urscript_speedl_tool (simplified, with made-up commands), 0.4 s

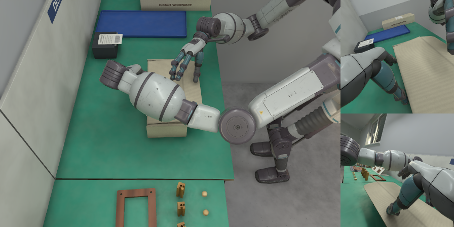R 65 847 806, -20 73 -66, -60 -62 -51, 117, tips 23 -7 152, 30 130 153, 6 130 155. L -116 919 809, 30 95 0, 9 -2 -100, 119, tips 21 14 152, 30 -128 154, 6 -130 155. Base. Camera 1790, 0 80 59, 100 0 0

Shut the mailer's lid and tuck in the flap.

right: speedl(in_tool([-0.050, -0.036, 0.066, 0.15, -0.23, 0.30]), a=5)
right: rq_move(2)
right: set_thumb([-0.003, -0.001, 0.000])
right: set_index([0.000, 0.000, 0.000])
right: set_middle([0.000, 0.000, 0.000])
left: speedl(in_tool([0.000, 0.000, 0.000, 0.00, 0.00, 0.00]), a=5)
left: rq_move(1)
left: set_thumb([0.000, 0.000, 0.000])
left: set_index([0.000, 0.000, 0.000])
left: set_middle([0.000, 0.000, 0.000])
set_base([0.000, 0.000, 0.000])
